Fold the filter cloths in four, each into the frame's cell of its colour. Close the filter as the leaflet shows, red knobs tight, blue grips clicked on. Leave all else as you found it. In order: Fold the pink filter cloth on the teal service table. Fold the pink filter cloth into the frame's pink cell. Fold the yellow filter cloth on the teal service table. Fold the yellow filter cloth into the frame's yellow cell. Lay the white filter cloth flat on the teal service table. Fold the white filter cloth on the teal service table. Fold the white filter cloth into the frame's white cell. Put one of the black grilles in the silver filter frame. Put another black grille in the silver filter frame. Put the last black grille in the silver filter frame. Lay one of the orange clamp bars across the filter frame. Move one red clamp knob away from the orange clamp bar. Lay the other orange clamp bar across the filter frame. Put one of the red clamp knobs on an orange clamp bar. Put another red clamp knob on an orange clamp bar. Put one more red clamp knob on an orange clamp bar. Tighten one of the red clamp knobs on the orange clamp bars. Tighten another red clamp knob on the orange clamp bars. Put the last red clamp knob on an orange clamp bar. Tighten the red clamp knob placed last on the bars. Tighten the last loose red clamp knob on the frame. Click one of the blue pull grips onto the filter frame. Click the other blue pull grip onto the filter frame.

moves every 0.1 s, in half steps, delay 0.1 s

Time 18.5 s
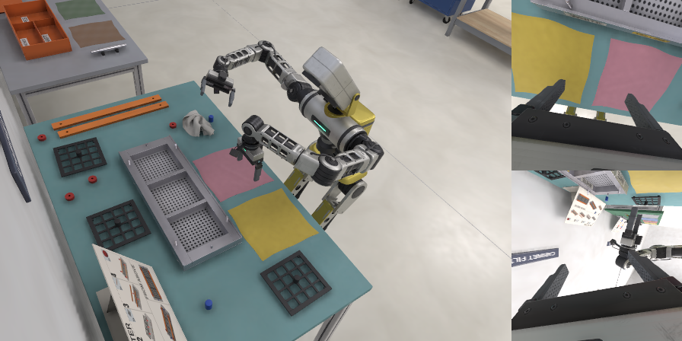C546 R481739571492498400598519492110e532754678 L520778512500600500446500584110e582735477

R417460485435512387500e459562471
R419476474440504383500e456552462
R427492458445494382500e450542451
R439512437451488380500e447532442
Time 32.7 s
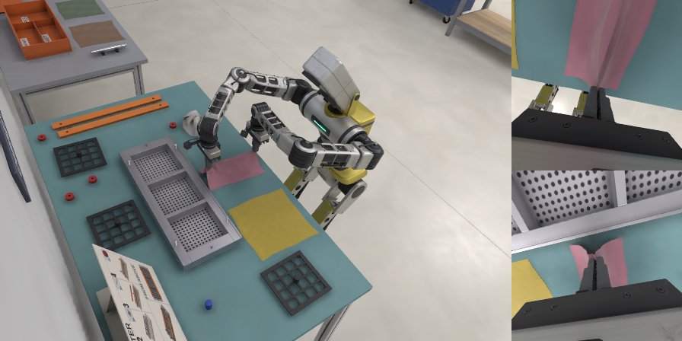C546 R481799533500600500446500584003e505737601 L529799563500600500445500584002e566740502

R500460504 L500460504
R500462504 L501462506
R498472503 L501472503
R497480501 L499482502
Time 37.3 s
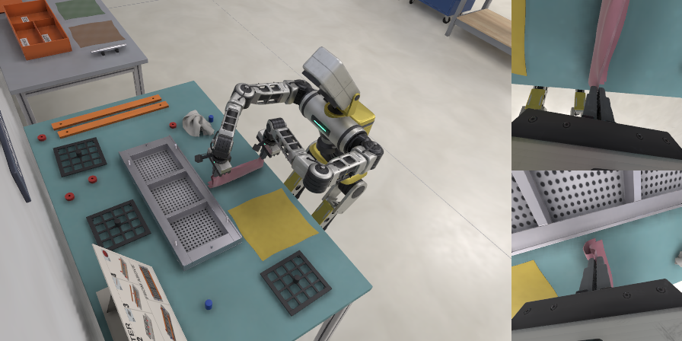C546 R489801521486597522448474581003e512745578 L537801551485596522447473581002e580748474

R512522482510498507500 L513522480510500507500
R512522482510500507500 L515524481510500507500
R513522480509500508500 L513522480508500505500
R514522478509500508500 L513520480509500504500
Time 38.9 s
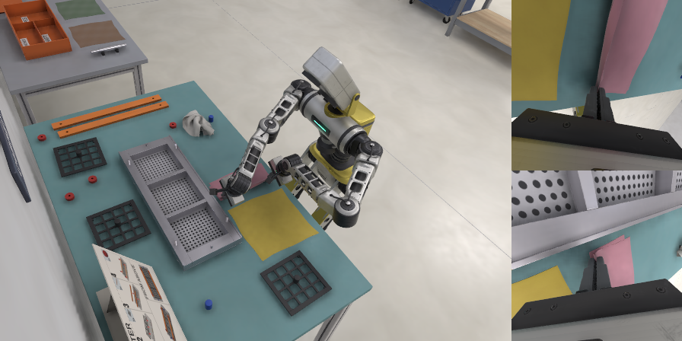C546 R498815507473587541452451573003e537763552 L547815537473587541452451573002e604763456

L500500500502500501500
hold
hold
hold
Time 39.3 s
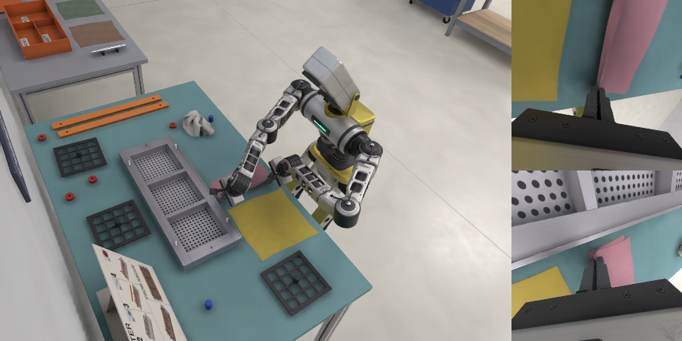C546 R498815507473587542452450572003e537763552 L547815537472587542453450573002e604763456

hold
R501500498500500500510 L500500500498500499510
R502500497498502499513 L501500498498500499513
R502500497 L502500497498500499500
R503498495497500498512 L503498495497500498512
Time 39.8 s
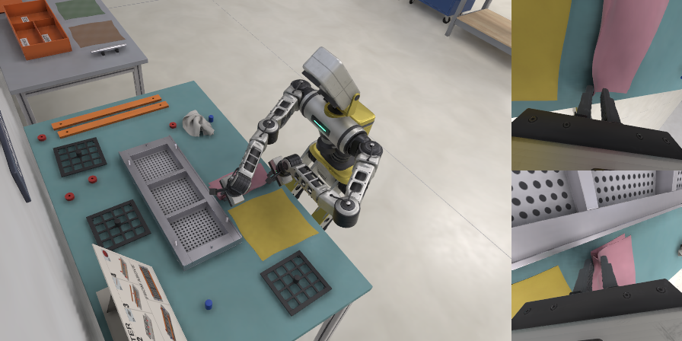C546 R499815507474587541453451573016e539763552 L547815537473587541452451573015e604763456

R508496488493500496500 L507496490492500495500
R511492483488500492500 L511492483488500492500
R512490482487500491500 L511488483487500491500
R507486485487500491500 L509486487487500491500
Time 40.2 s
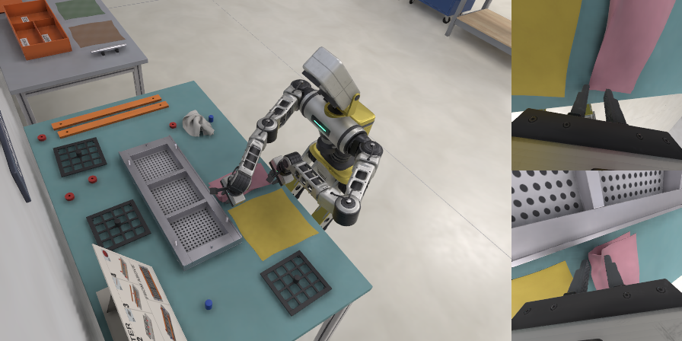C546 R501814504478591535450459577028e536761553 L549814534477591534450459576027e603759456

R507484490487500491500 L507484490488500490500
R505480492487500491503 L507480490488500490503
R505476492487500491500 L504476493487500491500
R503474495487498491500 L507476490487500491500e486462510
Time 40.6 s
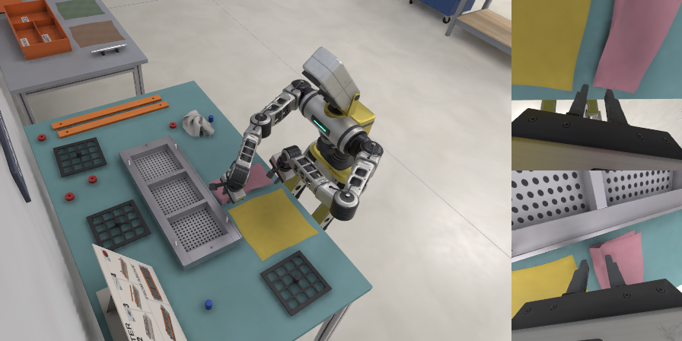C546 R502809502484595525448470580031e529759558 L550810532484595525448470580030e599754458

R496474507489492491500 L513474475488500492500e503468502
R489472521492484490505 L522472455490500493504e529478488
R485464531490476489500 L533466433488500492500e549478479
R482458539487472487504 L537460421485500490500e556474479
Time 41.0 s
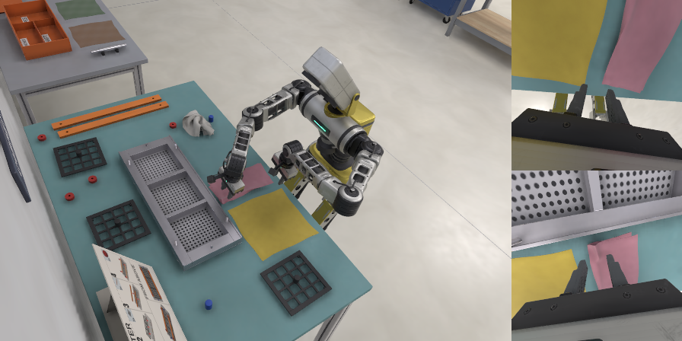C546 R500803505488598516437480576036e519757567 L555803523489598516446480582034e605748456

R484458540485470486500 L536460418483500489500e557474482
R486464536487470487505 L534464422483500489505
R492472531488470485500 L527472429483500489500
R498482525490468486500e476496544 L518478438486500489500
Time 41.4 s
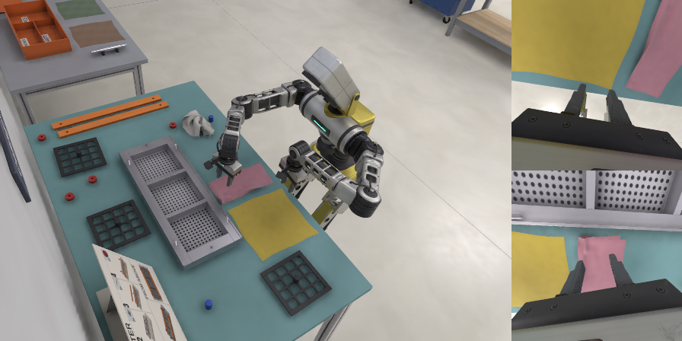C546 R497795513496600504421495561045e509756580 L562795506496600504445494583039e615743453

R501492520494468491500e483490534 L510486447491500492500
R504498517498466496503e489496521 L504492453495500497500
R507500514499464497500 L502496456
R508502517501464498500 L499498457498500499504
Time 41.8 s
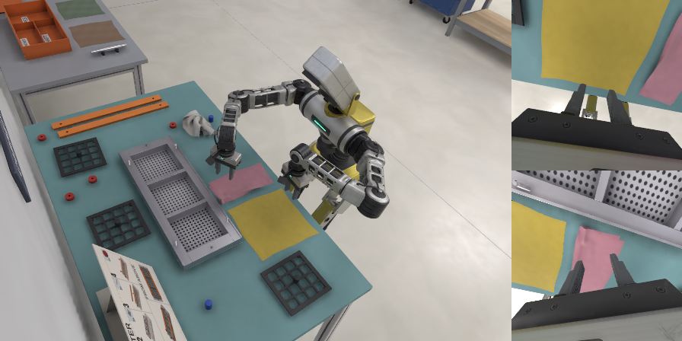C546 R498794517500600500408500538048e506756586 L563793495500600500445500584039e621743452

R511500516500464500500 L495496459
R512500518500464500504e492494523 L494496461
R512500518500464500500e492492523 L493496460
R514498519500464500500 L488496459
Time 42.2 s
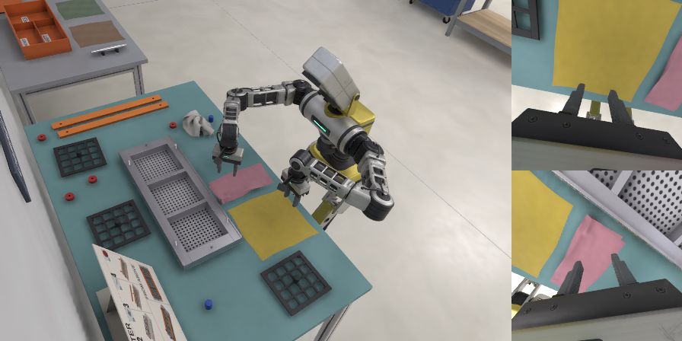C546 R501794521500600500401500512052e505755591 L562792487500600500445500584043e624745451

R517500518500464500500 L486498460
R519502519500464500504e493494522 L484498461500500500503
R521500519501464498500 L482498465
R521498519500466500500 L479498465
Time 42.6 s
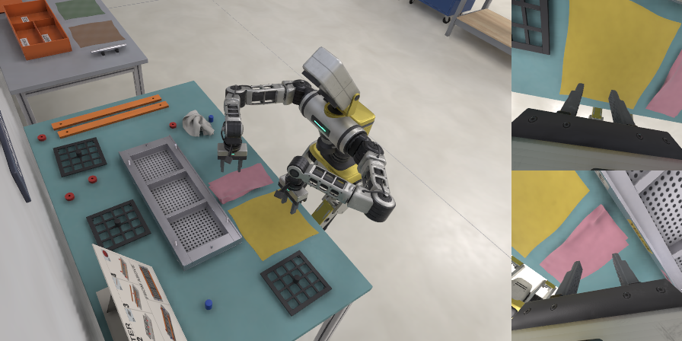C546 R505794525500600500401500484056e503755595 L559792478500600500445500584046e625745451

R523500520500466500500 L477498466
R525500521500464500503e495490518 L473498468499500502503
R526500519501464498500 L470500469
R527500517501466498500 L469500471
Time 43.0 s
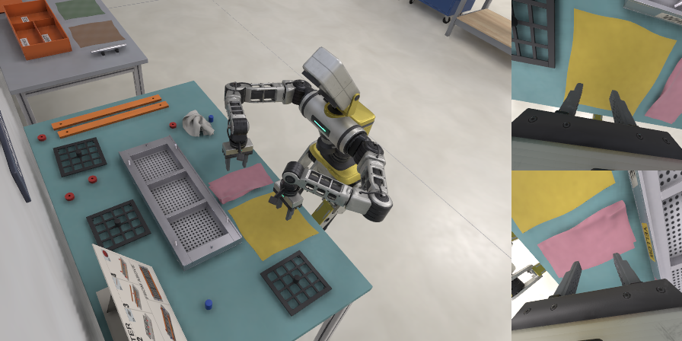C546 R510794529500600500409500458059e502754599 L553791471500600500445500584049e622746451

R521500516500474500500 L475500479
R514500511500482500500 L482500488
R507500504500490500500 L490500493
Le499492502
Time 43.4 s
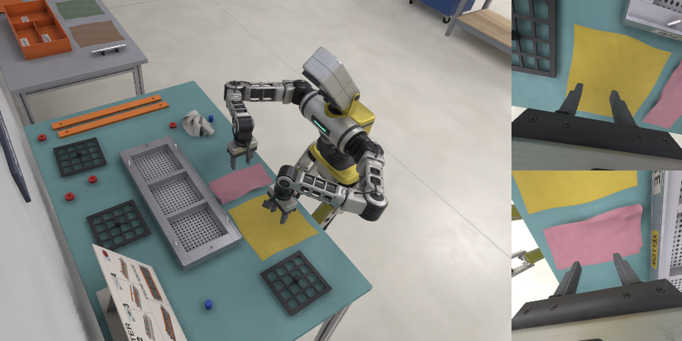C546 R513794531500600500416500445059e502754601 L549791468500600500445500584049e619746452

hold
L502498501500500500500
R500502500500500500503 L502500501
R504516498 L500500500
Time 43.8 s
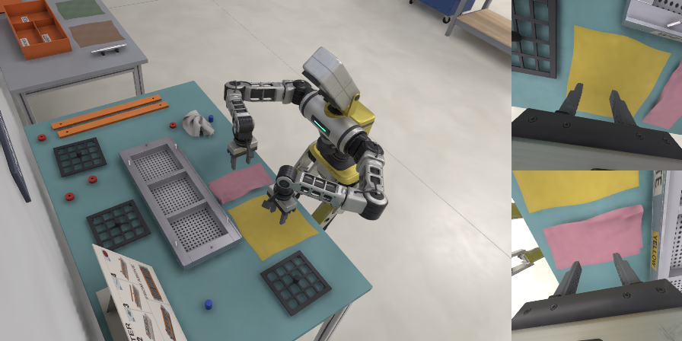C546 R513794531500600500416500445060e502754601 L549791468500600500445500584049e619745452

R505532496500500500505
R505546496
R506556494500500500504
R509562494
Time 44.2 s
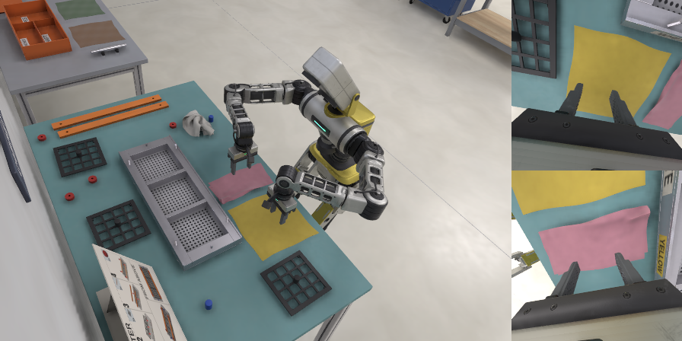C546 R514803530500600500416500445069e502759600 L549791468500600500445500584049e619745452

R509558494
R505546496
R504532498
R504518498e500500500
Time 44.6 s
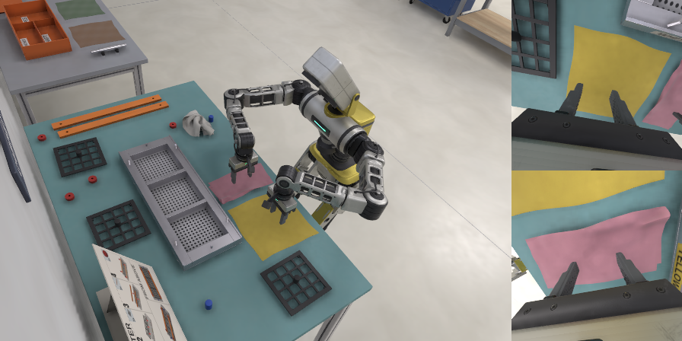C546 R516813529500600500416500445069e502765600 L549791468500600500445500584049e619745452

R501512498e500498500
R498510499
R500514500
R500516500
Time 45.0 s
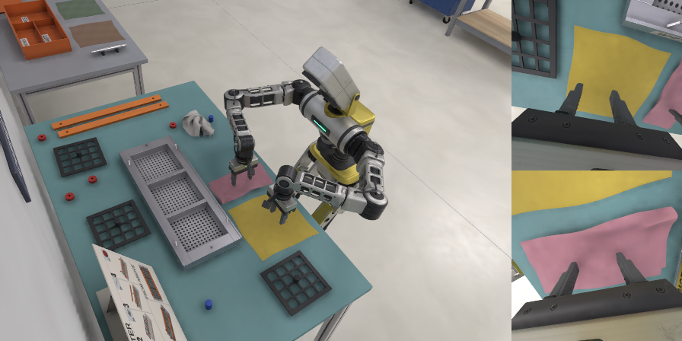C546 R516816529500600500416500445069e502765600 L549791468500600500445500584049e619745452

R500514500
R499512502
R500508500
R500504500
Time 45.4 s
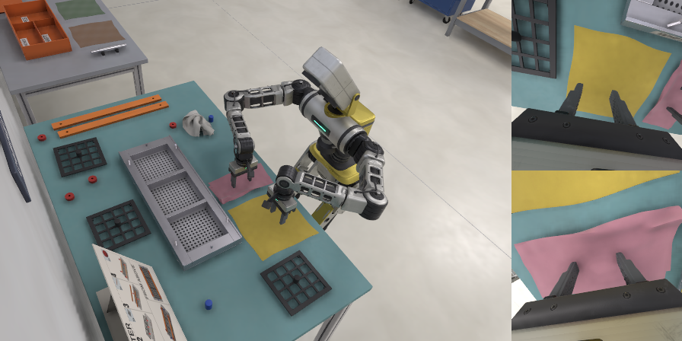C546 R516819529500600500416500445069e502766600 L549791468500600500445500584049e619745452

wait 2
R500502500500500500490
R500502500500502500490
hold
R500502500500500500503
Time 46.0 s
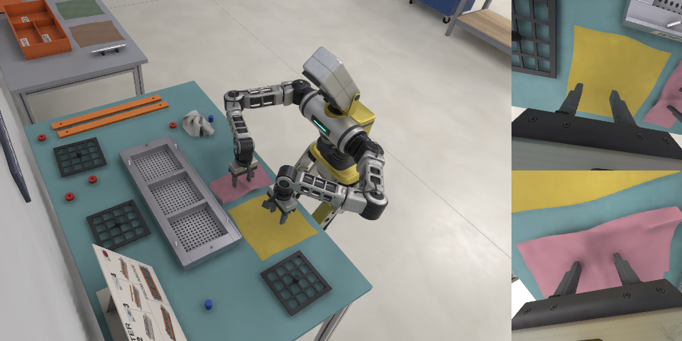C546 R516819529500600500416500446059e502766600 L549791468500600500445500584049e619745452

R500502500500500500493
R500502500500500500490
hold
hold
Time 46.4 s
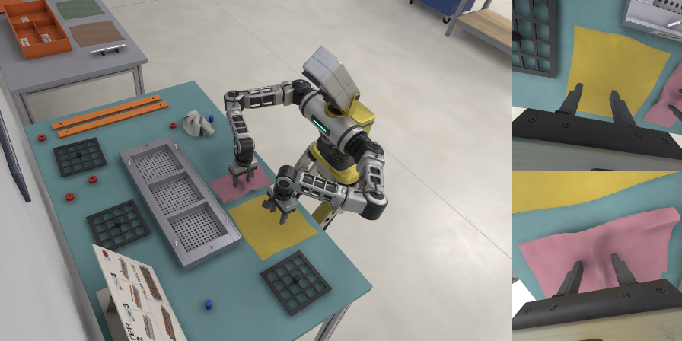C546 R516819529500600500416500446052e502766600 L549791468500600500445500584049e619745452

R500502500501500498491
hold
R500502500500500500503
hold
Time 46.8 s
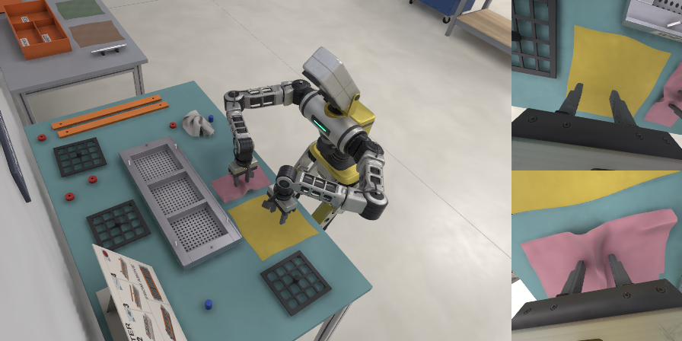C546 R516819529500600500416500446044e502766600 L549791468500600500445500584049e619745452

hold
R500502500500500500490
R500502500500500500490
hold
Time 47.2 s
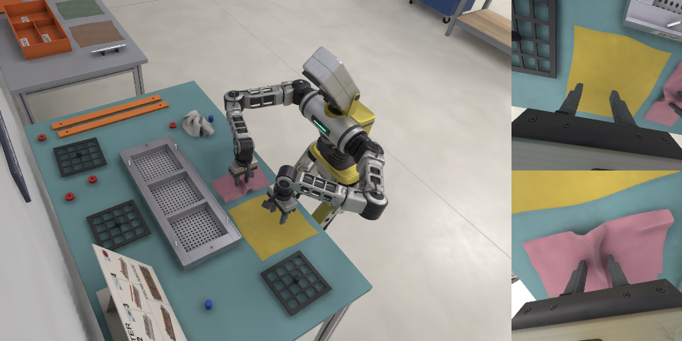C546 R516819529500600500416500446036e502766600 L549791468500600500445500584049e619745452

hold
R499502502500500500492
hold
R500502500
hold
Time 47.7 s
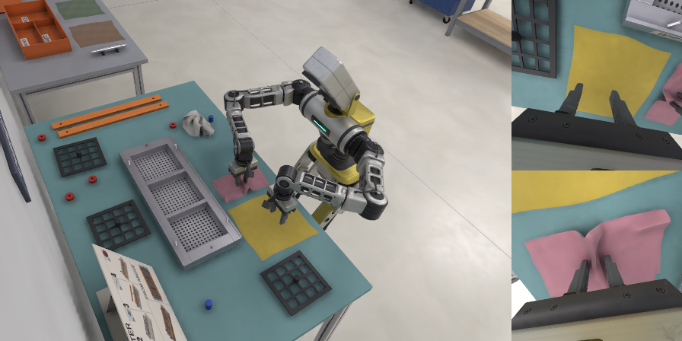C546 R516819529500600500416500446028e502766600 L549791468500600500445500584049e619745452

R500502500500500500492
hold
R500502500500500500492
hold
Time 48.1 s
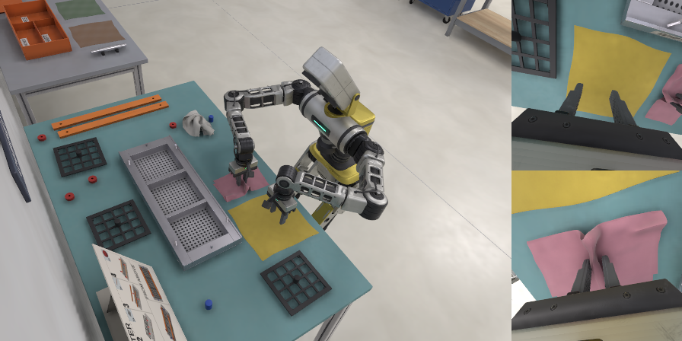C546 R516818529500600499416500446013e502766600 L549791468500600500445500584049e619745452

R502502501501500498494
hold
R500504500
hold
hold
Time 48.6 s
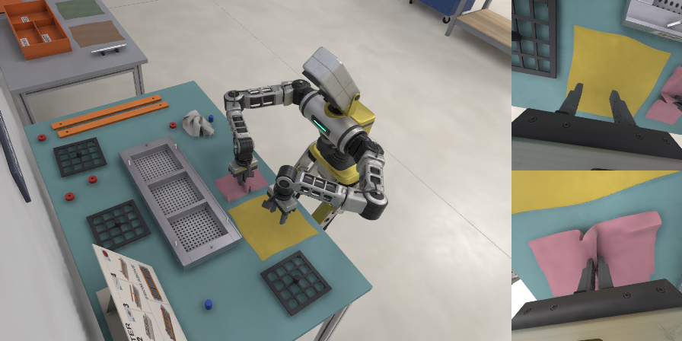C546 R516818529501600500416500446007e502766600 L549791468500600500445500584049e619745452

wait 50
R500494500
R500484500
R500472500
R500462500500498500495
R498460499
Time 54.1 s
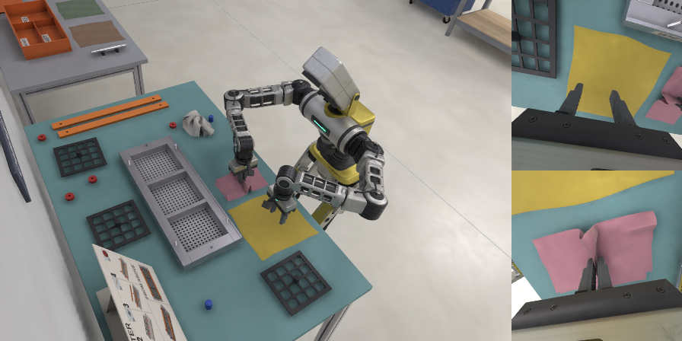C546 R516814529501600500416501446005e502764600 L549791468500600500445500584049e619745452

R498462499
R497462501
R497462501
R496464500
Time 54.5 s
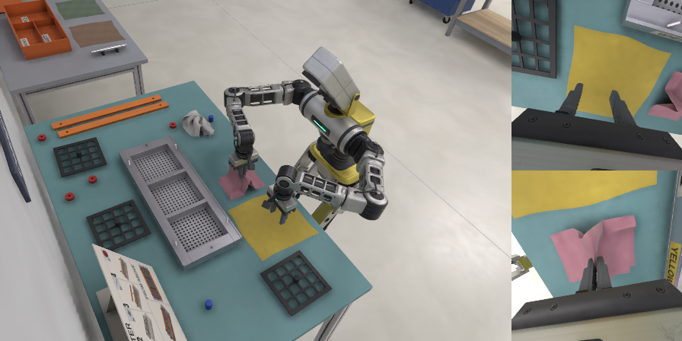C546 R516806529501600500416501445004e502760599 L549791468500600500445500584049e619745452

R496464500
R496464500
R494464501
R493466500
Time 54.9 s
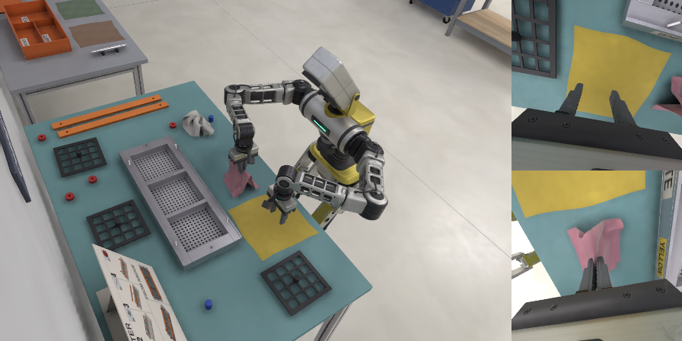C546 R515798529501600500416501445004e502756599 L549791468500600500445500584049e619745452

R489466502e501474503
R484466502e501464506
R483466504e502462508
R481468504e502470508
